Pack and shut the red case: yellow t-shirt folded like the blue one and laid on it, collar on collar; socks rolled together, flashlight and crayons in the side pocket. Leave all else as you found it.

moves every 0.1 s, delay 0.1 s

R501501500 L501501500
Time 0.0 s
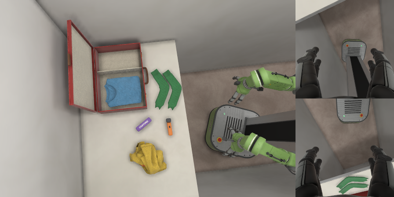C579 R624773316500600500473500404126t518426647i518574647m482574647r482426647e696739314 L609772242500600500527500596126t518574647i518426647m482426647r482574647e677738217

B502499501
B507497503
B514495506
B522492510
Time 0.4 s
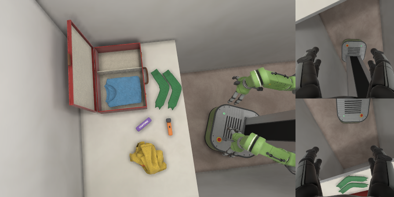C579 R623772316500600500474500404126t518426647i518574647m482574647r482426647e694739315 L609772242500600500526500596126t518574647i518426647m482426647r482574647e676738218

B529489513
B535487516
B541485519
B547483522
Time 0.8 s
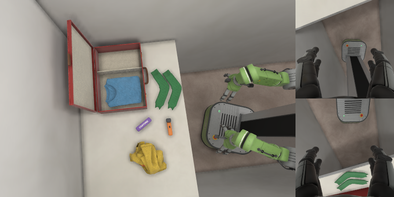C579 R609772321500600500478500403126t518426647i518574647m482574647r482426647e683739322 L598772246500600500522500597126t518574647i518426647m482426647r482574647e668738224

B552481524
B557480526
B560478527
B563477528
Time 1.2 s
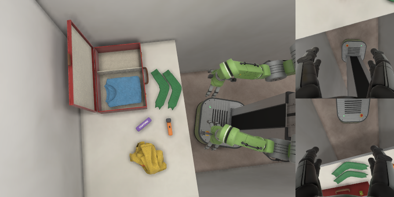C579 R586772327500600500485500401126t518426647i518574647m482574647r482426647e660739333 L580772252500600500515500599126t518574647i518426647m482426647r482574647e652738234

B564477529
B566477530
B566477530
B565477530
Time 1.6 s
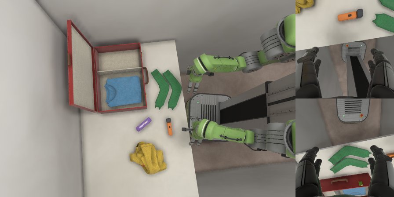C579 R557773333500600500493500400126t518426647i518574647m482574647r482426647e631739345 L557772258500600500507500600126t518574647i518426647m482426647r482574647e631738246

B563477529
B561478528
B559479526
B554480524
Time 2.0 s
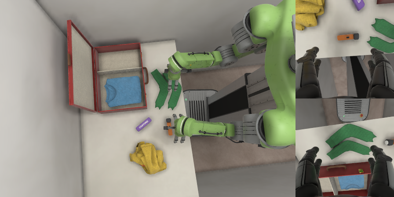C579 R528773336500600500502500400126t518426647i518574647m482574647r482426647e601738354 L535772261500600500499500600126t518574647i518426647m482426647r482574647e609738256

B549482523
B544484521
B538486518
B532488514
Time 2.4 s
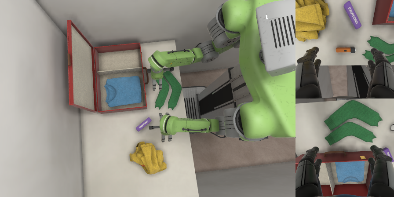C579 R506773337500600500508500400126t518426647i518574647m482574647r482426647e577738360 L518772263500600500492500600126t518574647i518426647m482426647r482574647e592738262

B525491511
B518493508
B511496505
hold
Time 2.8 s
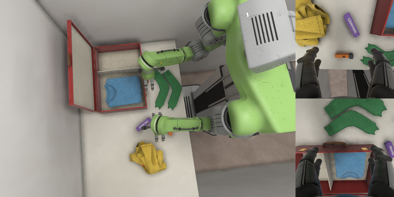C579 R495773337500600500511500401126t518426647i518574647m482574647r482426647e564738362 L509772263500600500489500599126t518574647i518426647m482426647r482574647e582738265

hold
hold
hold
hold
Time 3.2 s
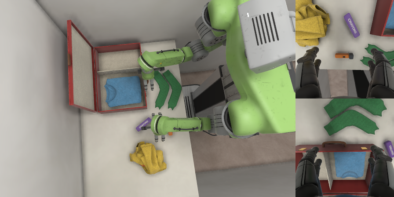C579 R495772337500600500511500401126t518426647i518574647m482574647r482426647e562738363 L510772263500600500489500599126t518574647i518426647m482426647r482574647e581738265

hold
hold
hold
hold
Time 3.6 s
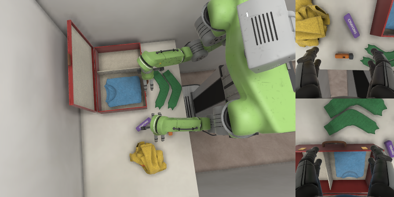C579 R495773337500600500511500401126t518426647i518574647m482574647r482426647e562739362 L509772263500600500489500599126t518574647i518426647m482426647r482574647e581738265

R503501496500497500500t500501500i500499500m500499500r500501500 L495502497500493500500t500499500i500501500m500501500r500499500
R505502492500493500500t500505501i500493502m500493502r500507502 L487503494500486500500t500496501i500507502m500507502r500493502
R505502490500491500500t500516505i500475506m500475506r500525506 L483504493500483500500t500484504i500524506m500524506r500476506
R505503490500491500500t500503500i500497500m500497500r500503500 L483504493500483500500t500496500i500504500m500504500r500496500
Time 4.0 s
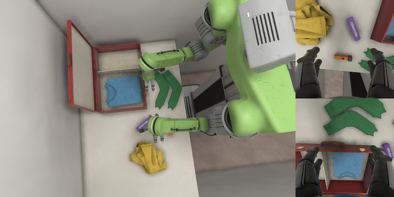C579 R496773335500600500517500402124t518429647i518570648m482570648r482430648e562738362 L506773261500600500476500597126t518571647i518430648m482430648r482570648e578739265

R505502490500492500500t500506501i500491502m500491502r500509502 L484504493500483501500t500499499i500499498m500499498r500501498
R506502490500492500500t500493497i500510496m500510496r500490496 L484504493500483501500t500501499i500500499m500500499r500500499
R506502491500491500500t500499499i500501499m500501499r500499499 L484504493500483501500t500484502i500523502m500523502r500477502
R506502491500491500500t500511501i500484501m500484501r500516501 L484504493499483500500t500498499i500500499m500500499r500500499
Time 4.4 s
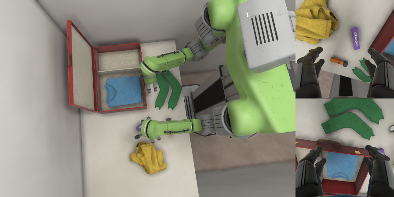C579 R498773330500600500529500404113t518433648i518563649m482563649r482437649e562739362 L498774258500600501453500588113t518565648i518437648m482437648r482563648e570740265

R505502490499492500500t500502500i500503499m500503499r500497499 L484503493499483500500t500500499i500495498m500495498r500505498
R505502490499492500500t500510500i500492501m500492501r500508501 L484503493500483501500t500496499i500502499m500502499r500498499
R506502490500492500500t500495498i500509497m500509497r500491497 L485503493500483501500t500501499i500496498m500496498r500504498
R506503490500491500500t500498498i500505497m500505497r500495497 L486504492500483501500t500497500i500502500m500502500r500498500
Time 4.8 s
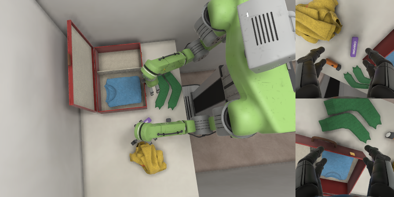C579 R500774326500600500541500409101t518441648i518558649m482558649r482442649e562739362 L491775255500600500433500574099t518558648i518443648m482443648r482557648e563741264

R507503489500491500500t500498499i500504498m500504498r500496498 L487504491500483501500t500486500i500518500m500518500r500482500
R507503487500491500500i500502499m500502499r500498499 L488503491500484501500t500498499i500501499m500501499r500499499e487498497
R509504485500491500500t500504500i500498500m500498500r500502500 L490502489499483500500t500501499e489496497
R510505484499490500500t500510501i500489502m500489502r500511502 L492501488500483500500t500502499i500497499m500497499r500503499e491495496
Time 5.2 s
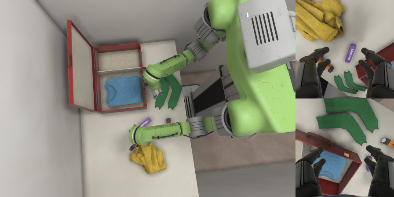C579 R502774321500600501552500415107t518439647i518562647m482562647r482438647e562739362 L485777252500600501417500556086t518552647i518450648m482450648r482550648e557742263

R511506482499489500500t500501500i500497500m500497500r500503500 L494501486500483501500t500499500i500501500m500501500r500499500e494495496
R511505481500489500500t500507500i500489501m500489501r500511501 L496501485500483501500t500500499i500500499m500500499r500500499e495496496
R512506480500489500500t500496499i500503498m500503498r500497498 L497501484500483501500t500501500e495495496
R512506480499490500500t500499500i500498500m500498500r500502500 L498501484499483500500i500499499m500499499r500501499e495495495
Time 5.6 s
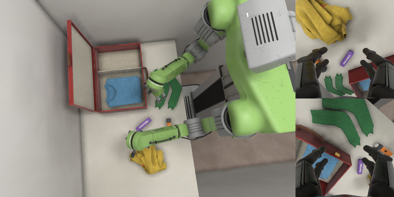C579 R506776313500600501565501424092t518446647i518554648m482554648r482446648e562740361 L483777245500600501406500533091t518554646i518447647m482447647r482553647e554741261

R512506480499490500500t500512500i500481499m500481499r500519499 L498501484499483500500t500499500e495495495
R512507480500489500500t500503499i500497499m500497499r500503499 L497500484500483500500e495495495
R512506480500489500500t500508500i500491500m500491500r500509500 L497500484500483501500t500498500i500501500m500501500r500499500e495494494
R511506480499489500500t500508499i500491499m500491499r500509499 L497501485500483500500t500498500i500502500m500502500r500498500
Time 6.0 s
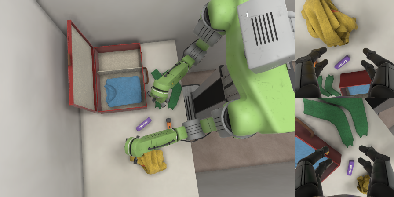C579 R511779305500600501576501435079t518451647i518546647m482546647r482454647e560742359 L481777238500600501400500508091t518553647i518447647m482447647r482553647e552739259

R512506480499489500500t500507500i500492500m500492500r500508500 L497500485499483500500t500494501i500509501m500509501r500491501
R512506480499489500500t500496499i500505499m500505499r500495499 L498500484499482500500t500499500i500502500m500502500r500498500
R512506480500489500500t500496500i500507500m500507500r500493500 L498501484500483501500t500496500i500508500m500508500r500492500e494496494
R512506480500489500500t500501500i500504500m500504500r500496500 L497501484500483501500t500489499i500517499m500517499r500483499e494493494
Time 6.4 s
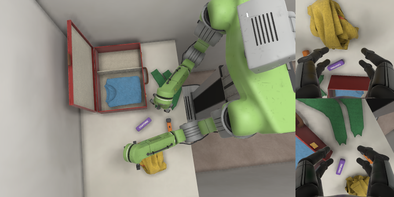C579 R516781296500600500585500448073t518454646i518543647m482543647r482457647e559743356 L480777232500600500401500483082t518550647i518451647m482451647r482549647e549739256

R512506480499489500500t500501500i500502500m500502500r500498500 L497500485500483500500t500501500i500500499m500500499r500500499e494493494
R512507481499489500500t500502500i500499500m500499500r500501500 L498501485500483500500t500502500i500495500m500495500r500505500e494496493
R512506481499489500500 L499500485499483500500t500503500i500493500m500493500r500507500
R512506480499490500500t500503500i500498500m500498500r500502500e498497489 L500500485499483500500t500499500i500497500m500497500r500503500
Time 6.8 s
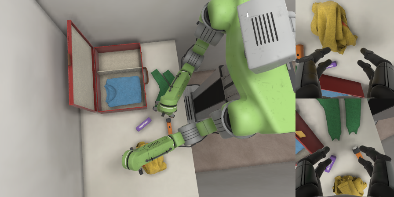C579 R520783287500600501593501462074t518455647i518545647m482545647r482455647e558744352 L478777225500600501409500459078t518548647i518454647m482454647r482546647e547737254

R512506480499490500500t500505500i500494500m500494500r500506500 L501499485500483500500t500499500
R511506481499489500500t500513499i500481498m500481498r500519498 L502499485500483501500t500499500i500501500m500501500r500499500e497496494
R510507483500489500500t500502500i500497500m500497500r500503500 L504500487500483500500i500501500m500501500r500499500e498496495
R509507484500490500500t500508499i500489498m500489498r500511498 L504499487499483500500t500498500i500502500m500502500r500498500e499496495
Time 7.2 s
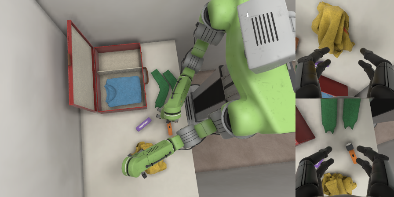C579 R525786279500600500597500477055t518463646i518534646m482534646r482466646e557744347 L478777218500600501422500438077t518546647i518454647m482454647r482546647e545737251

R508508487499492500500t500496501i500506501m500506501r500494501 L505499487499483500500t500495500i500508500m500508500r500492500
R507507489499493500500t500499500i500504500m500504500r500496500 L505499487500482500500t500498500i500502500m500502500r500498500
R506508491499494500500 L505499487500482500500t500496500i500507500m500507500r500493500
R505509492499495500500i500501500m500501500r500499500 L505499487500483500500t500499500i500499500m500499500r500501500e498496494
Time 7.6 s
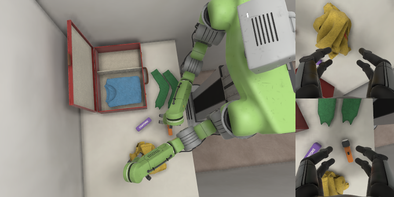C579 R528789273500600501599500489059t518462647i518537646m482537646r482463646e556745343 L480776212500600501440501420069t518543647i518458647m482458647r482542647e545736249

R503509493499495500500t500501500 L505499487500483500500e499495495
R503509493500495500500t500502500i500498500m500498500r500502500 L505499487500483500500i500499500m500499500r500501500e499496494
R503509493500495500500t500505499i500492499m500492499r500508499 L505499487499483500500t500499500e500497494
R504509494500495500500t500502500i500498500m500498500r500502500 L505499487499483500500e500496494
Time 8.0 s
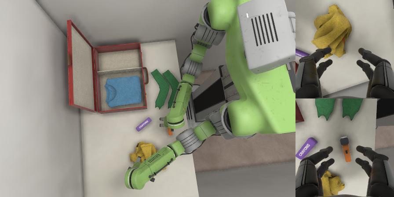C579 R529792270500600501600500496057t518463646i518537646m482537646r482463646e556746340 L482776206500600501462501408068t518542647i518459647m482459647r482542647e545736246

R504508493499495500500t500505499i500493499m500493499r500507499 L505499487500483500500t500495499i500508499m500508499r500492499
R504509493499495500500t500499501i500500501m500500501r500500501 L505499487500483500500t500498500i500502500m500502500r500498500
R504509493499495500500t500500501i500501501m500501501r500499501 L505499487500483500500t500492499i500511499m500511499r500489499
R503509494500495500500t500500501i500502501m500502501r500498501 L505499487499483500500t500499500i500500501m500500501r500500501e499495493
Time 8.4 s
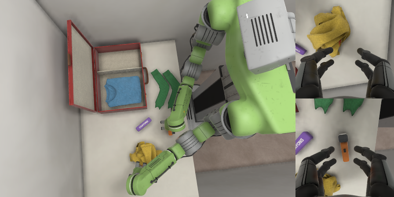C579 R530796266500600500600500504049t518466646i518532646m482532646r482468646e555747338 L484775200500600501486501401060t518539646i518463646m482463646r482537646e544735243

R503509494500495500500 L505499487499483500500i500499500m500499500r500501500e500493494
R504509494499495500500 L505499488500484500500e500495493
R503506496e500502498 L504499493500490500500e498500495
L502499498r500501500e499499498
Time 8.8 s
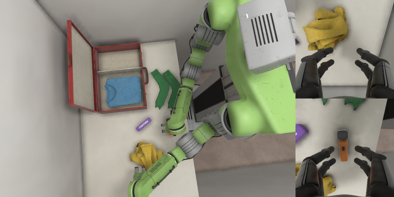C579 R531799263500600500599500511050t518467647i518533647m482533647r482467647e555748336 L485775195500600501509501400058t518537646i518463646m482463646r482537646e544734241

Le500498499
hold
hold
hold
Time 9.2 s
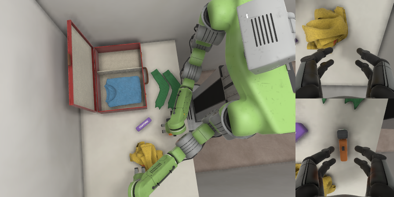C579 R531799263500600500599500511050t518467647i518533647m482533647r482467647e555748336 L486774195500600500510500401059t518537646i518462646m482462646r482538646e544734240

R501501501
R501501502 L501501502
hold
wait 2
R500508500i500499500m500499500r500501500
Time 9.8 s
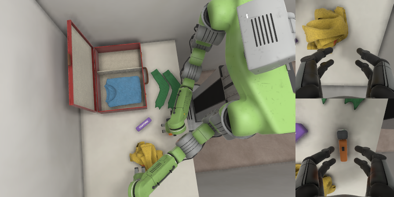C579 R531799263500600500599500511050t518467647i518533647m482533647r482467647e555748336 L486775195500600500510500401059t518537646i518462646m482462646r482538646e544734241

R499515500t500501500
R499518501t500505499i500493499m500493499r500507499
R500517501t500501500i500499500m500499500r500501500
R500517500t500501500i500499500m500499500r500501500
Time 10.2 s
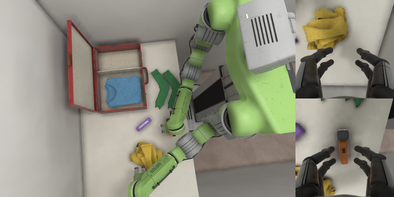C579 R531804263500600500599500511047t518468647i518532647m482532647r482468647e555750336 L486775195500600500510500401059t518537646i518462646m482462646r482538646e544734241

R500516500
R500510501
R500504501
hold
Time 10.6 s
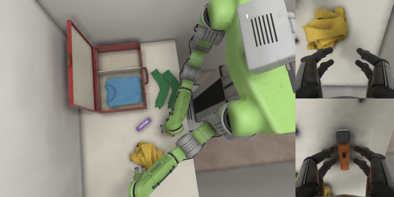C579 R530810263500600500599500511045t518469647i518530647m482530647r482470647e555752336 L486775195500600500510500401059t518537646i518462646m482462646r482538646e544734241

hold
Rt500503500i500497500m500497500r500503500
Rt500505500i500495500m500495500r500505500
Rt500505500i500495500m500495500r500505500
Rt500505500i500495500m500495500r500505500
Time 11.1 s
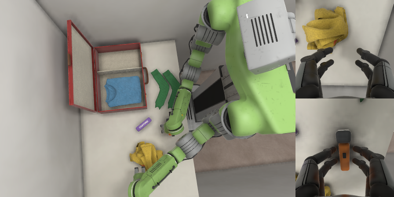C579 R530810263500600500599500511038t518473647i518527647m482527647r482473647e555752336 L486775195500600500510500401059t518537646i518462646m482462646r482538646e544734241

Rt500505500i500495500m500495500r500505500
Rt500505500i500495500m500495500r500505500
Rt500505500i500495500m500495500r500505500
Rt500505500i500495500m500495500r500505500
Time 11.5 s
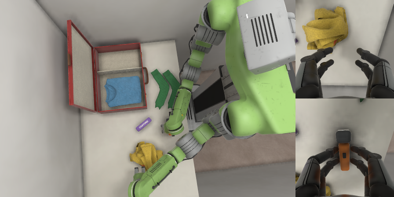C579 R530810263500600500599500511027t518479647i518522647m482522647r482478647e555752336 L486775195500600500510500401059t518537646i518462646m482462646r482538646e544734241

Rt500505500i500495500m500495500r500505500
Rt500499500i500499500m500499500r500502500
Rt500505498i500492497m500492497r500508497
Rt500511496i500484494m500484494r500515494
Rt500515494i500479491m500479491r500520491
hold
Rr500519492
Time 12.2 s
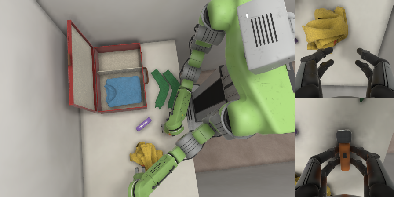C579 R530810263500600500599500511020t518482646i518518646m482519646r482482646e555752336 L486775195500600500510500401059t518537646i518462646m482462646r482538646e544734241

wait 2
R499487503
R498474505
R497468506
R496469508
